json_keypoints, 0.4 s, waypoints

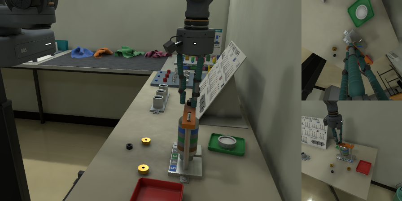R 649 4 169, -1 0 -100, 100 0 -1, 28. Base. Camera 658 -694 429, -17 92 -36, 98 18 1
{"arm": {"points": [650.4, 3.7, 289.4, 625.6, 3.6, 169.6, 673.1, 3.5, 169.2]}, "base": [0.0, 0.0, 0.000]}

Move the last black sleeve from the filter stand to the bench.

{"arm": {"points": [650.3, 3.7, 289.6, 632.4, 3.5, 169.7, 666.2, 3.5, 169.4]}, "base": [0.0, -0.2, 0.000]}
